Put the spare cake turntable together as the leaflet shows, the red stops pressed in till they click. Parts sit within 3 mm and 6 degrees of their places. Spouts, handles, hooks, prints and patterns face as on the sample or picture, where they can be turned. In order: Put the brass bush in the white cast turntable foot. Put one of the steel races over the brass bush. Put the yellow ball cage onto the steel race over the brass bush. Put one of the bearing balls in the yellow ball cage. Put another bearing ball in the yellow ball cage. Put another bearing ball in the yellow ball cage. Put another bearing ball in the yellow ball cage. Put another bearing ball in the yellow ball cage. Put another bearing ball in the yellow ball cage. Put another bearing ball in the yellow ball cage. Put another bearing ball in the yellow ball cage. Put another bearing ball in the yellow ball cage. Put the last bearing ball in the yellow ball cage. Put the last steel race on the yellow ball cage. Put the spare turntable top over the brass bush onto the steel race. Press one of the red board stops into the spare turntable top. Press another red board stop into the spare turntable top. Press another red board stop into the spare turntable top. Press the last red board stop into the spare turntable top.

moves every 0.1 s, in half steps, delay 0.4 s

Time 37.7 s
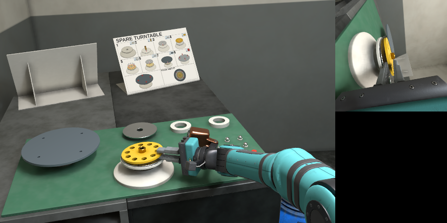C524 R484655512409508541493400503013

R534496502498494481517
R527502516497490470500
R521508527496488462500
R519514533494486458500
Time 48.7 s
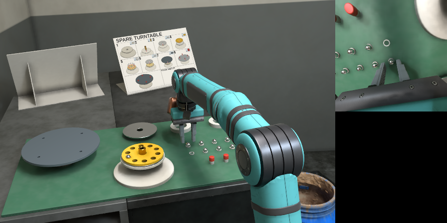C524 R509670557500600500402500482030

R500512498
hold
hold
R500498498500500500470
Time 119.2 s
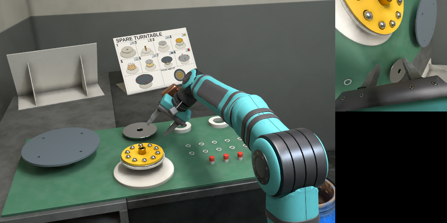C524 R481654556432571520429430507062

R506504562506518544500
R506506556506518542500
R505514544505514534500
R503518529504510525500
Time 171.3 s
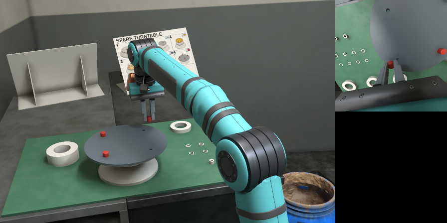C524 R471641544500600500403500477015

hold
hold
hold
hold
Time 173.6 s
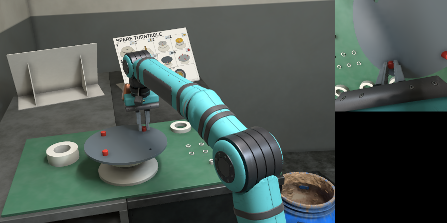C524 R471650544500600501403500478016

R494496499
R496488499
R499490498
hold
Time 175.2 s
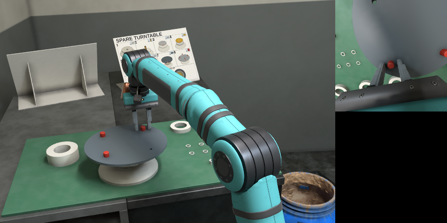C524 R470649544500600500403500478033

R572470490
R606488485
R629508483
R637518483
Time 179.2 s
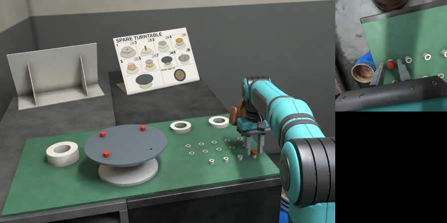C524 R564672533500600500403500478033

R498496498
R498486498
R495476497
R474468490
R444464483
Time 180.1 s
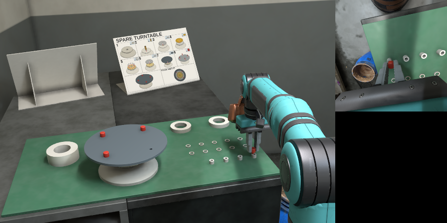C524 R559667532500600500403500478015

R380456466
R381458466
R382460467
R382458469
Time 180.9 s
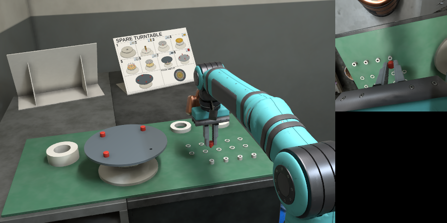C524 R522654522500600500403500478015

R384460469
R386462468
R394470470
R408480473
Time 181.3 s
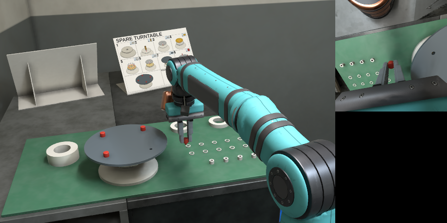C524 R501647516500600500403500478015

R437498481
R466510488
R489512495
hold
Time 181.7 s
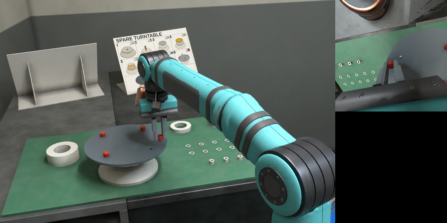C524 R482641512500600500403500478015

R500500498
hold
hold
hold
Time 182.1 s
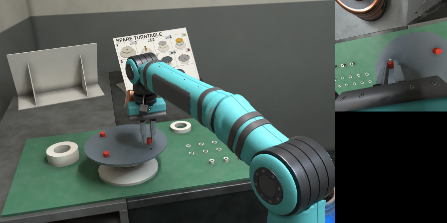C524 R477643510500600500403500478015

hold
R504498499
hold
hold
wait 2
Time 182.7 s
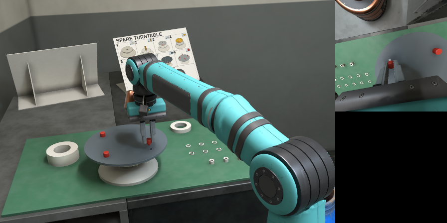C524 R478643510500600500403500478015

R504508501
R506518501
R506524501
R504520499
R502518498
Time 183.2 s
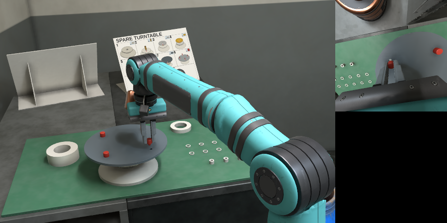C524 R478644510500600500403500478015

R502516498
R502518498
R502518498
R502522498
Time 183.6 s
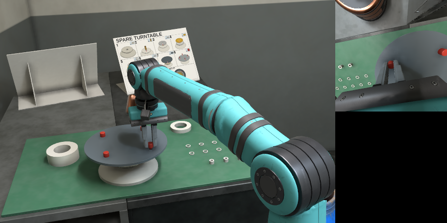C524 R478648511500600500403500478015

R500526500
R500524500
hold
R498512502
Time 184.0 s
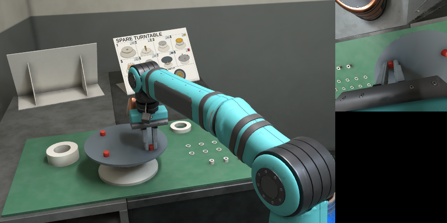C524 R479650510500600500403500478015

R498504502
R496496499
R497490497
R499492496
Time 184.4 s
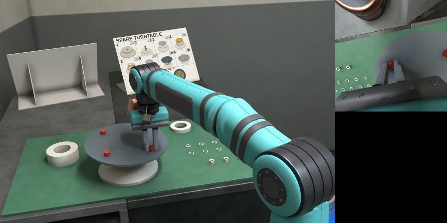C524 R479650510499600500403499478016

hold
R501494496
hold
hold
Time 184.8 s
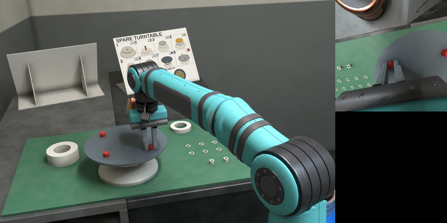C524 R478649511501600500403500478015

hold
R500494498500500500518
hold
hold
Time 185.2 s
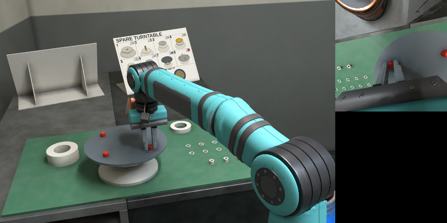C524 R478649510500600500403500478015

hold
R502494498
R502484498
R498464502502500502540
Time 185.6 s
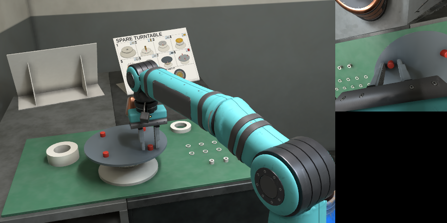C524 R478649510501600500403500478033

R488440508502500502540
R476418515500500500540
R464404521500500500540
R460400524500500500537
R462404524
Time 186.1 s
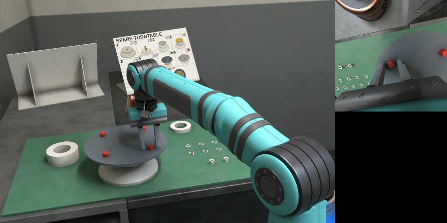C524 R477644511500600500403500478065

R469422519
R478444513
R488466507
R496482501
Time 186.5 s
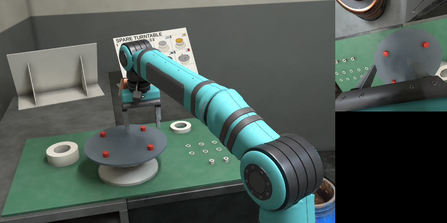C524 R471627515500600500403500478110

hold
hold
hold
hold
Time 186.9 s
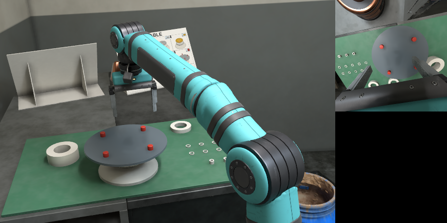C524 R468620517500600500403500478110

hold
hold
hold
hold
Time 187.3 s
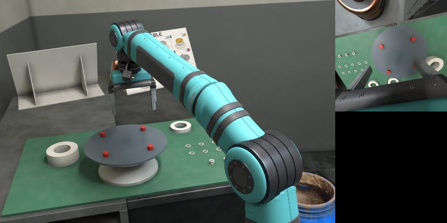C524 R468620517500600500403500478110

hold
hold
hold
hold
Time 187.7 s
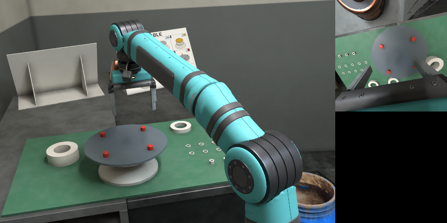C524 R468620517500600500403500478110

done
